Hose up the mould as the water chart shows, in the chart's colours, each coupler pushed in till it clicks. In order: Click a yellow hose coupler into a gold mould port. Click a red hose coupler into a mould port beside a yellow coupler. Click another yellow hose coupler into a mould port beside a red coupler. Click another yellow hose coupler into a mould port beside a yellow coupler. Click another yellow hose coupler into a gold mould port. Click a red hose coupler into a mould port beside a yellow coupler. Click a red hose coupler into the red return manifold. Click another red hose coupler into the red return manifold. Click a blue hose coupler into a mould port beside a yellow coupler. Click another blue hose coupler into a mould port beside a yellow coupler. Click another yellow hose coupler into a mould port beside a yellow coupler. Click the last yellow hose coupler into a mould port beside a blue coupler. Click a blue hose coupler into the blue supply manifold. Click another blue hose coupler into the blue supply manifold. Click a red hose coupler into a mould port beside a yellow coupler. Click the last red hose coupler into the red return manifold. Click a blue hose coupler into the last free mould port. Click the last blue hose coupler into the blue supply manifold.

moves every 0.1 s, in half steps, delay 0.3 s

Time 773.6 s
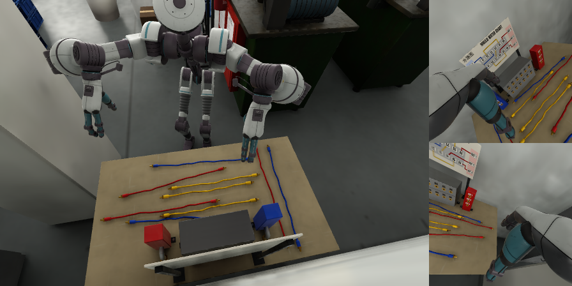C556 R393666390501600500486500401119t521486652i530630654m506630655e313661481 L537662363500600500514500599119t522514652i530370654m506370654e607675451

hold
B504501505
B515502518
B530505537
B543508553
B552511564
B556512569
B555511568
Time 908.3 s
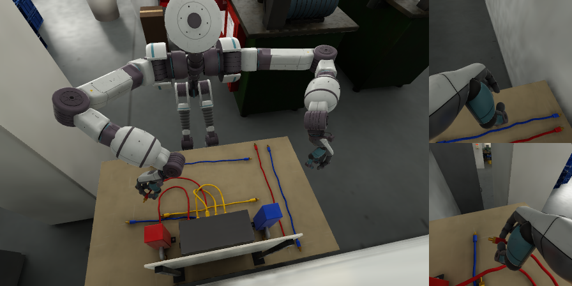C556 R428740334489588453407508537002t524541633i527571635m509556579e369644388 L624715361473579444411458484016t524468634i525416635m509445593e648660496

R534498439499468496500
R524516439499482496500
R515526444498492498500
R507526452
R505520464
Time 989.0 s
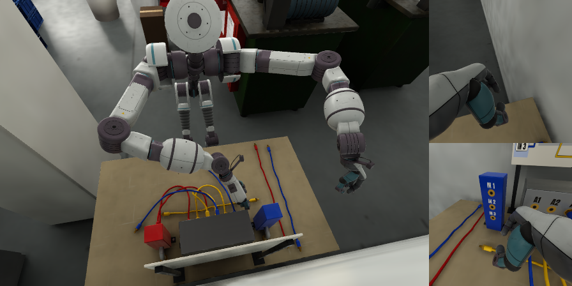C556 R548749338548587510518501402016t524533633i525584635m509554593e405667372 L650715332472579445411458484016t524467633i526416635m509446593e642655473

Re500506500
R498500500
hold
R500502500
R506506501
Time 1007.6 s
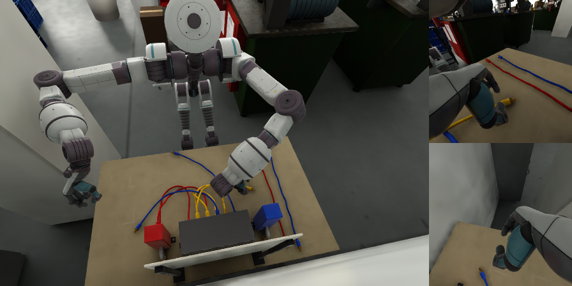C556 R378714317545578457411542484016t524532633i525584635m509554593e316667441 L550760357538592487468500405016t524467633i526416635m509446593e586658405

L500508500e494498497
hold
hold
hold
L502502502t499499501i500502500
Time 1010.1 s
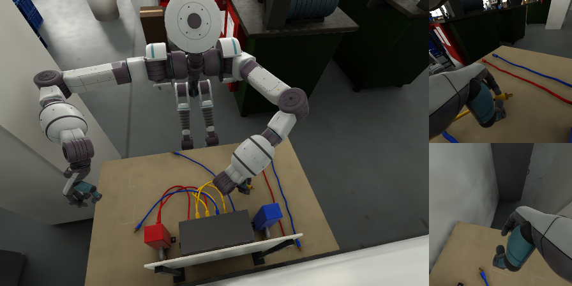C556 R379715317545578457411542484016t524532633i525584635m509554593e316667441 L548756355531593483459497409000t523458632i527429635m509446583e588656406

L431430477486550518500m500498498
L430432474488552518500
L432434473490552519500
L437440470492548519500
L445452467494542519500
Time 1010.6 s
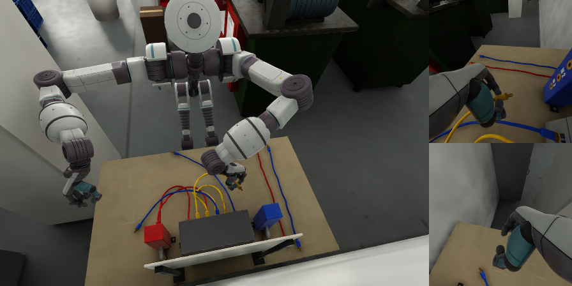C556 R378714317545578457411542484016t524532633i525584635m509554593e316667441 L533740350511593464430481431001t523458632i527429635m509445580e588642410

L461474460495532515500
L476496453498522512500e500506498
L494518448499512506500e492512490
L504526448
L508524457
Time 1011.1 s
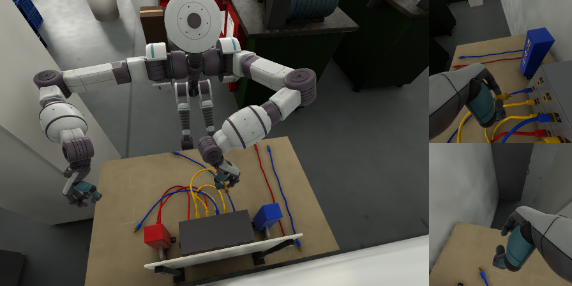C556 R378714318545578457411542484016t524532633i525584635m509554593e316667441 L516726340480589459413465466001t523458632i527429635m509444579e590637413

L508518467
L506508479
L502504488
hold
L500502498
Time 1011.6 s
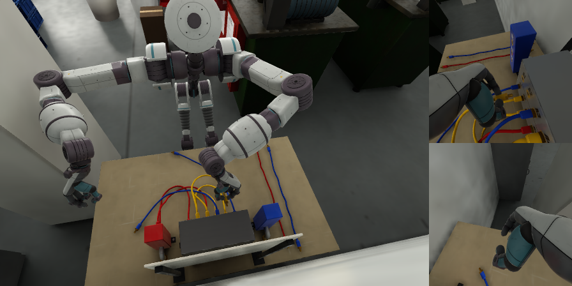C556 R379715317545578457411542484016t524532633i525584635m509554593e316667441 L517731329477589460412464469001t523458632i527429635m509444579e587641410

hold
hold
L501496482496508499500
L502494466494514499500
L503496462496512499500
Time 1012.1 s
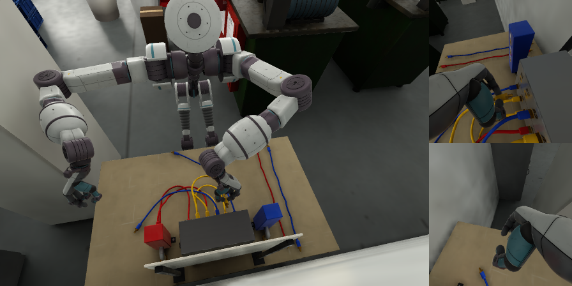C556 R378715317545578457411542484016t524532633i525584635m509554593e316667441 L517731328477589460412464469001t523458632i527429635m509444579e587642409

L504500470
L502500480
L502500488
L501502494
L501504496
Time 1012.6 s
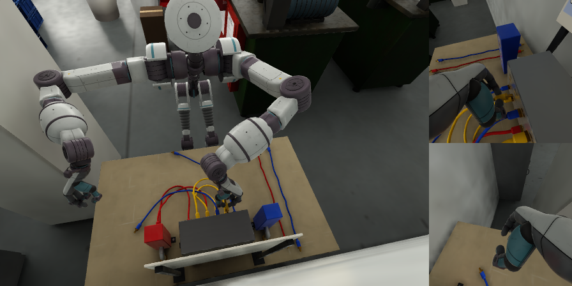C556 R379715317545578457411542484016t524532633i525584635m509554593e316667441 L517730321475588459410463476001t523458632i527429635m509444579e586643408

L501506496
L503506496
L503504496
L501500494t505482491
L501498492
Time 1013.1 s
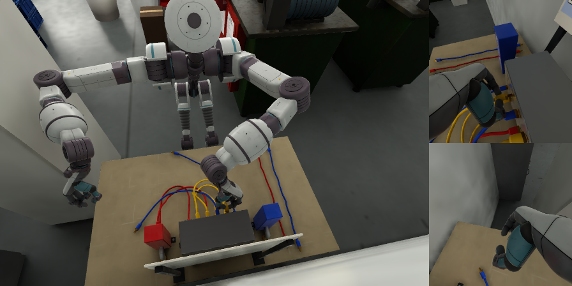C556 R379714317545578457411542484016t524532633i525584635m509554593e316667441 L518731319475588459410463476001t523458632i527429635m509444579e586643408

hold
L501500494
hold
hold
hold
L501502492
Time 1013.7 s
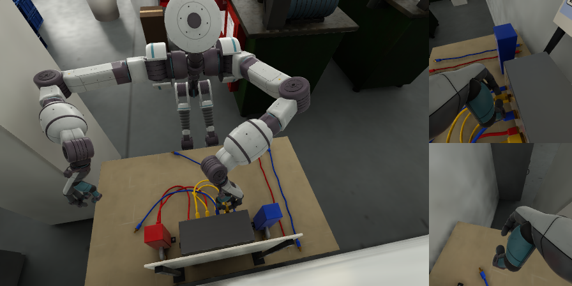C556 R378714318545578457411542484016t524532633i525584635m509554593e316667441 L518731318475587458410463476001t523458632i527429635m509444579e585644408

L503502484
L504502480
L504500478
L504498478
L504496476
L504500480
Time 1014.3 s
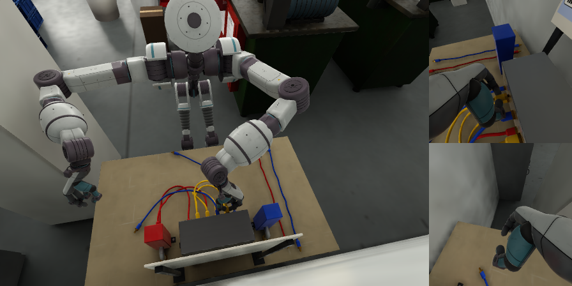C556 R378714318545578457411542484016t524532633i525584635m509554593e316667441 L518731317475588459410463477001t522458632i527429635m509444579e585644407

L505502483
L505506483e493498497
L505510483
hold
L503508482
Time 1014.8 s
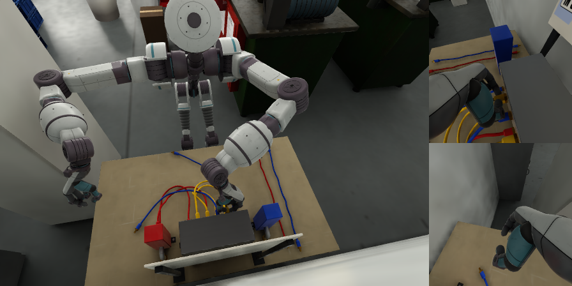C556 R378714318545578457411542484016t524532633i525584635m509554593e316667441 L518730315475588458410463476001t521458632i527429635m509444579e584644407

L503504482
L501500484
L502502488
L503504493
L502504498
L502504500
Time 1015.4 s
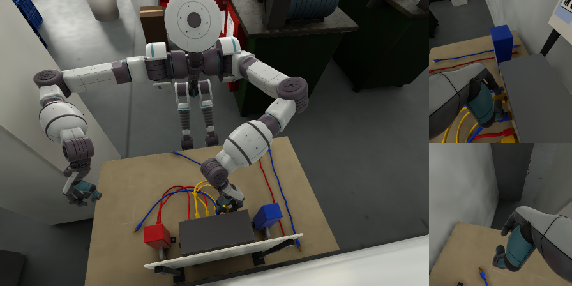C556 R378714318545578457411542484016t524532633i525584635m509554593e316667441 L518731315475587458410463476001t521458631i527429634m509444579e584644407

L500504500
hold
hold
L500500500500500500500
hold
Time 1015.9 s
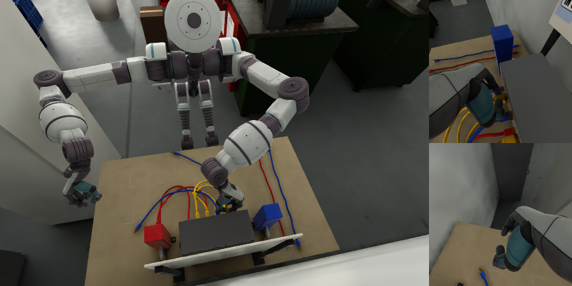C556 R378714317545578457411542484016t524532633i525584635m509554593e316667441 L518731316475587458410463476001t522458632i527429634m509444579e584643407

Lt504481492
hold
Lt502489495i502511494
Lt501498499i501502499
Lt500501500i500500499
L500502500i500499500
Lt501500500
Lt501501500i500499500
Lt501504500i500496500
Lt501509502i498489500m500501506
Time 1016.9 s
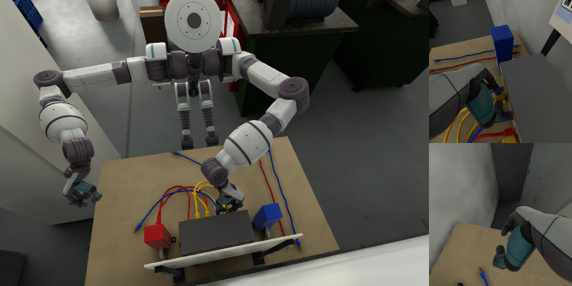C556 R379714317545578457411542484016t524532633i525584635m509554593e316667441 L518731316475587458410463476004t521460632i527427635m509444579e584643407

Lt502510501i498489500m500500507
Lt502504500i499494500m500500507
Lt501499499m500500507
Lt500497500m500501506
Lm500501505
hold
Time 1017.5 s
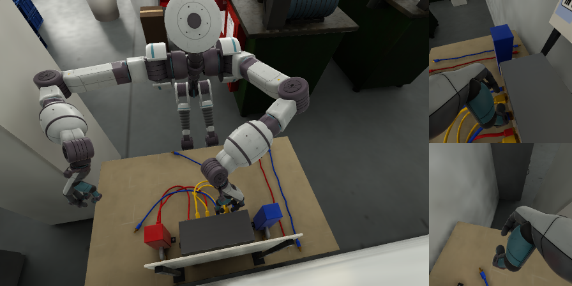C556 R379715317545578457411542484016t524532633i525584635m509554593e316667441 L518731316475587458410463476019t524470633i526416635m509444585e584643407

hold
hold
R503502505500502500500 L500498500
R513504515502508502500 L502494502
R529508530501518504500 L504486511
R550514548501532506500 L506474522
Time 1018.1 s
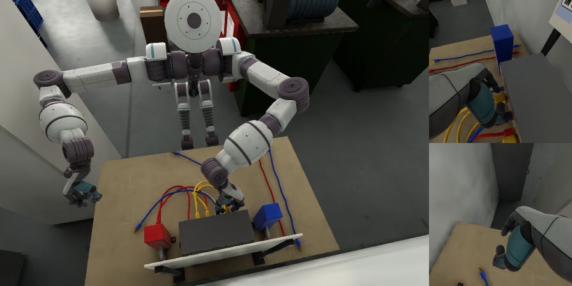C556 R379714317545578457411542484016t524532633i525584635m509554593e316667441 L518731316475587458410463476016t524467633i526416635m509446592e584643407

R569522568502544511500 L510462532
R586526583506554511500e543478423 L517456548
R597530592508560512500e559472401 L534458557500500502500
R600532594510562512500e577472386 L558464560498500502500
R602534595514562513500e590466381 L585476559498500502500
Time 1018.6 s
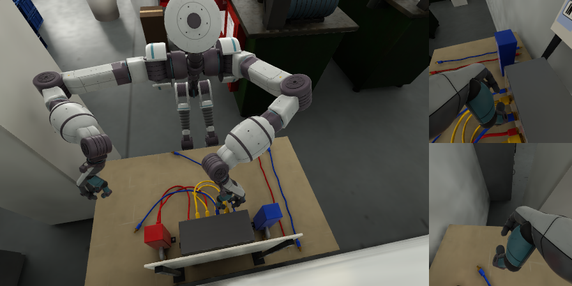C556 R387718327532580450408539504016t524532633i525584635m509554593e318666436 L519726320475587458410463477016t524467633i526416635m509446592e587640410

R602534593514562511500e608438382 L608486551498500502500
R601534592517562509500e618418392 L626498546498500502500
R597530592517562507500e622426405 L631496541496500501500
R597530592517564505500e617440418 L631496541494500501500
R595534591518564503500e603474430 L629498541494500501500
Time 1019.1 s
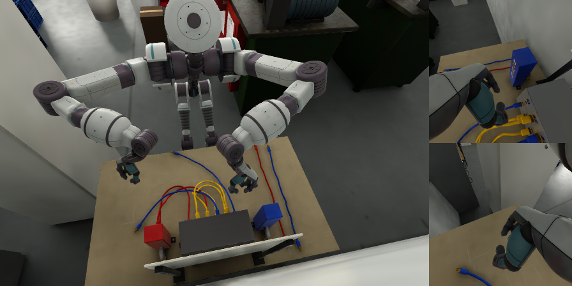C556 R410726351496585448420528553016t524532633i525584635m509554593e338657410 L536718334475586456410462478016t524467633i526416635m509446592e606636425

R593532591518564499500e586500443 L626498542496500501500
R593534591519562497500e566522453 L627498540496500501500
R593534589519562495500e556526462 L627496540494500501500
R595536591519562495500 L629498541494500501500e562552612
R591534587516560493500e523548478 L629496541494500501500e556564610
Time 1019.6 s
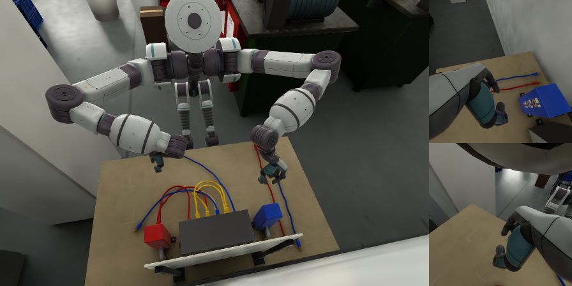C556 R433734375468590469460517590016t524532633i525584635m509554593e365645390 L570717344474583451411460480016t524467633i526416635m509446592e629640451

R580540580514554492500e507562485 L631500541496500501500e547558609
R565546565512546492500e500556490 L623498540494500501500e535542604
R546550547510534492500e499544494 L607496535
R529546530505522493500 L588496529496500499500e516530566
R512536514 L564500518496500499500e511528549
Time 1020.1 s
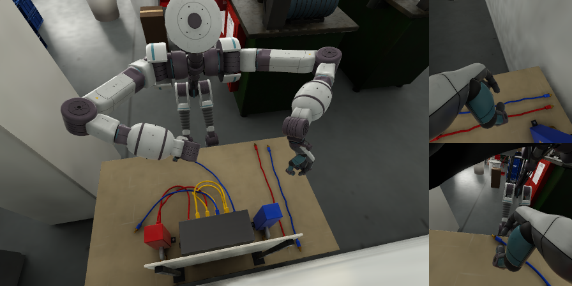C556 R456743399462592499511505599016t524532633i525584635m509554593e375655383 L603716354473581448411458482016t524467633i526416635m509446592e644653479

R503528505503504496500 L539506511e507522530
L516496503e502506511
Le500496502
hold
hold
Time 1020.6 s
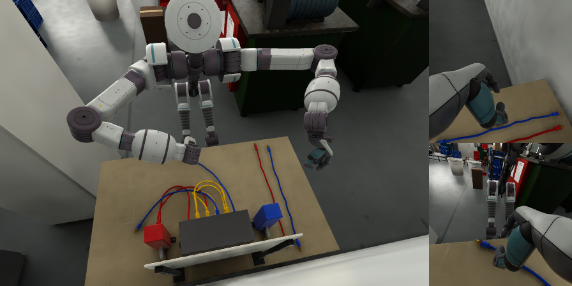C556 R463753406466593509527500596016t524532633i525584635m509554593e376663381 L624715361472579445411457484016t524467633i526416635m509446592e648659495

R500500500
R498502502500500502500
R489506502501500504500
R478514506502500509500
R466522510505502515500
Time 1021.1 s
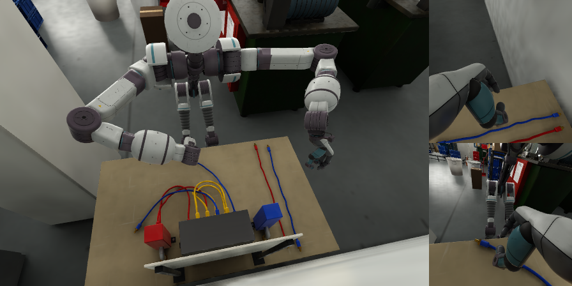C556 R463754406466594510528500596016t524532633i525584635m509554593e375663381 L624715361473579445411458484016t524467633i526416635m509446592e648659496

R459530513505502519500
R461534511505502517500e507508497
R470536509504502513500
R485536505
R493532503501500504500
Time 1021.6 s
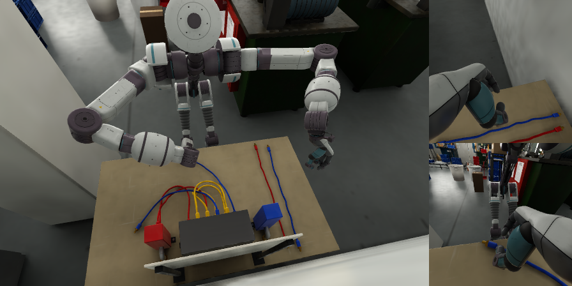C556 R456758408458590513529500596016t524532633i525584635m509554593e375665381 L624715361473579445411458484016t524467633i526416635m509446592e648659496

R500522500
R500514500
hold
hold
R498500500t499502500i500498500
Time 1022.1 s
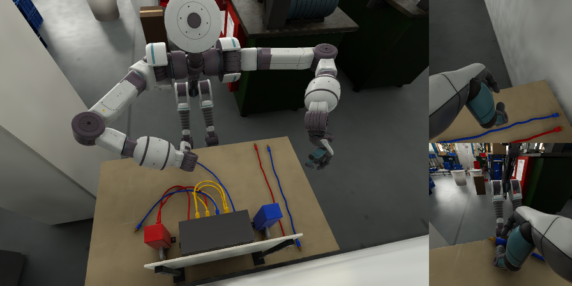C556 R452766409452586515529500596016t524532633i525584635m509554593e377669380 L624715361473579445411458484016t524467633i526416635m509446592e648659496

R498496500t499504500i500496500
R500494500i501495500
R500496500t500503500i500495500
Rt500502500i500496500
Rt500502500i500496500
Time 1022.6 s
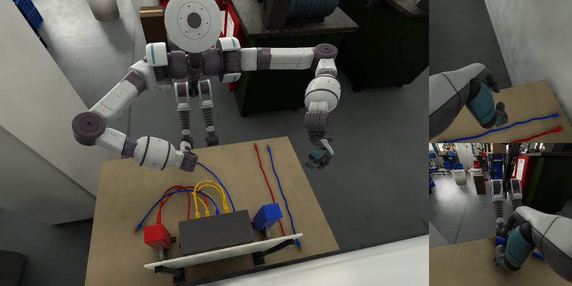C556 R452766409452586515529500596013t524534633i526581635m509554593e377669380 L624715361473579445411458484016t524467633i526416635m509446592e648659496

Rt500503500i500495500
Rt500503500
Rt500504500i500495500
Rt500499500i500499500
Rt501506497i501493496m500500498
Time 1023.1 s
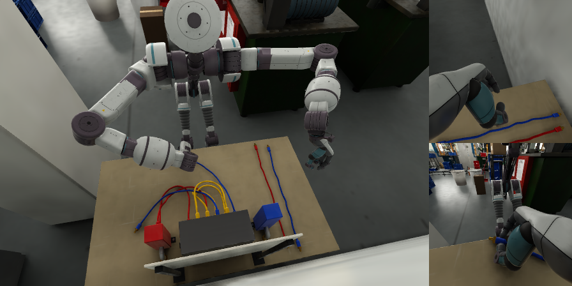C556 R452766409452586515529500596006t524538633i527574635m509554593e376669380 L624715361473579445411458484016t524467633i526416635m509446592e648659496

R500500500t502514493i503487492m500500496
R500494500t503520490i504483489
R502484498t502518491i503484490m500500496
R507470497500498500500t503520491i504482490m500500496
R514458492498492500500t502519491m500500496
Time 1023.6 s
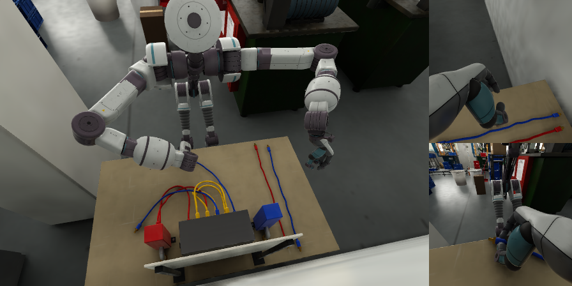C556 R452766409452586515529500596002t524540632i527571635m509554591e376669380 L624715361473579445411458484016t524467633i526416635m509446592e648659496

R534446482498482500500t502516493i502484491m500500496
R555440470498472500500t501511495i502488493m500500496
R577440458498462502500m500500496e608460466
R591440448498454502500t502513494i503486492m500500496e631458466
R600440446496448501500t502515493i503485491m500501497e638460471
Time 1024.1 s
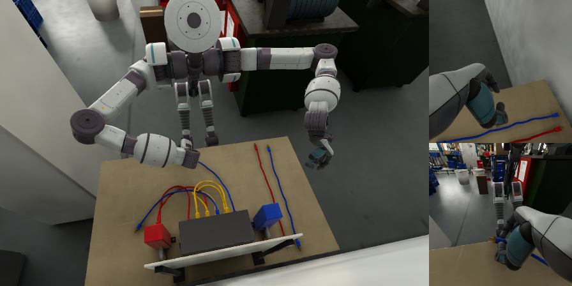C556 R455757408452587511524501597001t524542633i527571635m509554584e379664380 L624715361473579445411458484016t524467633i526416635m509446592e648659496

R600438444496446499500t503517492i504483490e636464481
R600440446496446499500t503519490i504481488m500502499e630462490
R600440444496446499500m500501500e633430505
R600444444494446499500t503519491e630426514
R601448442494446499500e617444518
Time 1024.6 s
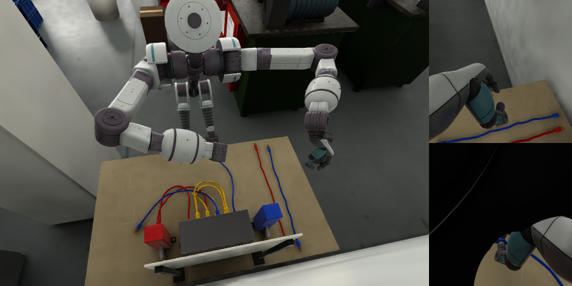C556 R475743396451587492488503599001t524542633i527571635m509555579e410655372 L624715361473579445411458484016t524467633i526416635m509446592e648658496

R601464442496446497500e608460520
R601482440496444497500e607462526
R604500436495442495500e605472528
R606518437495440495500e590506519
R606526435495440495500e565560500
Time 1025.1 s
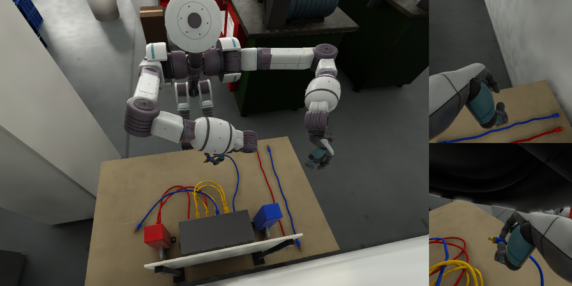C556 R503728379464588468441505580001t524542633i528571635m509556579e440641375 L624715361473579445411458484016t524467633i526416635m509446592e648659496

R606532435497440495500e545606486
R604536432497442493500e533622486 Le500496502
R602536432497442493500e534606494
R598538433495444493500e530588502 Le500506502
R592534432495448495500e531568506
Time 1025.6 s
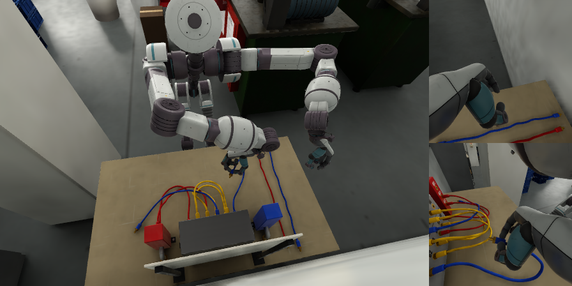C556 R532732362488588454409509541002t524542633i528571635m509556579e461649378 L624715361473579445411458484016t524467633i526416635m509446592e648659496

R574542433495460495500e519566506
R555542433495470495500e517552505
R533542435e509544506
R517538440496492497500e505548505
R507528452e504540503
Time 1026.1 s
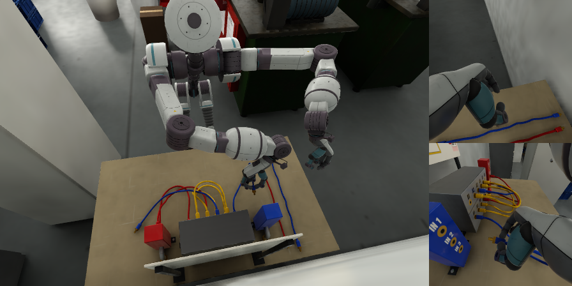C556 R557741345511589455401512499002t524542633i528571635m509556579e470671378 L624715361473579445411458484016t524467633i526416635m509446592e648659496

R503520464
R503510476
R501504486
R499502494
hold
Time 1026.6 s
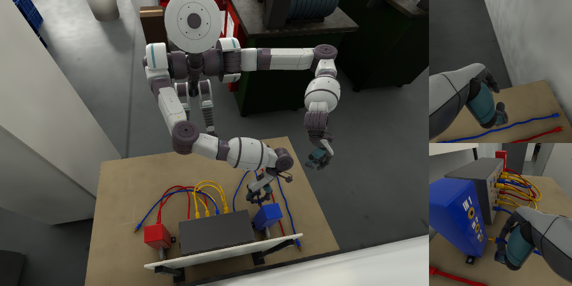C556 R562749332516588455401513491002t524542633i528571636m509556579e473681380 L624715361473579445411458484016t524467633i526416635m509446592e648659496

hold
hold
R503498494500496500500
R504494489500494500500
R505494487500494500500
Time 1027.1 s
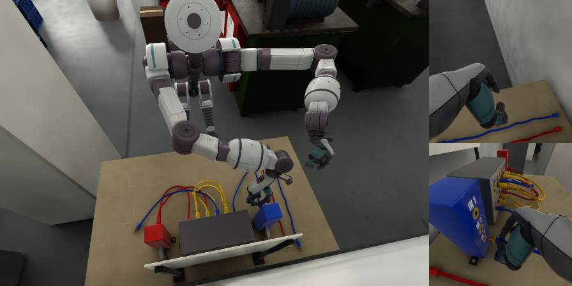C556 R562749330516587454401514491002t524542633i528571636m509556579e473681380 L624715361473579445411458484016t524467633i526416635m509446592e648659496

R502498488
R501502492
R499506494
R499506496
R497506493
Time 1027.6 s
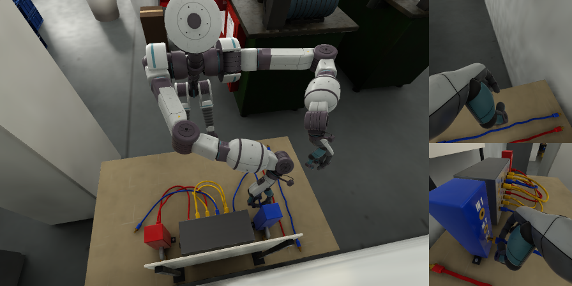C556 R563749327518588455402514487002t524542633i528571636m509556579e473680380 L624715361473579445411458484016t524467633i526416635m509446592e648659496

R499504494
R501500492
R503498494t503517492i503483489
R503496493t504519491i504481488
hold
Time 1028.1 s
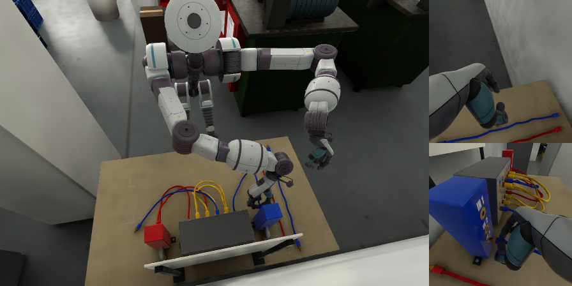C556 R563750327518587455402514487002t524542633i528571636m509556579e473681380 L624715361473579445411458484016t524467633i526416635m509446592e648659496

Ri504481488
hold
hold
R500500490
R501500484
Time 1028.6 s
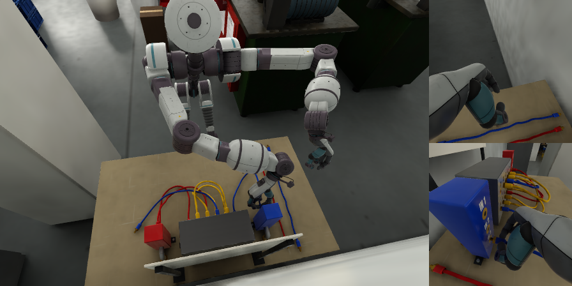C556 R563749326518588455402514487002t524542633i527571636m509556579e474681380 L624715361473579445411458484016t524467633i526416635m509446592e648659496

R504500480
R504500478
R504496478
R504496476t504519490
R502500478
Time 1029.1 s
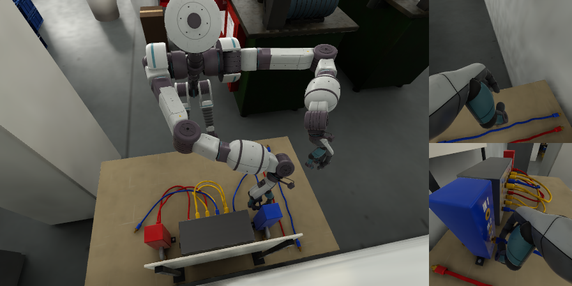C556 R564749325518588455402514487002t523542633i527571636m509556579e475681380 L624715361473579445411458484016t524467633i526416635m509446592e648659496

R501502484
R499504485e504510501
R499508485e500518502
Re500522502
R503508486
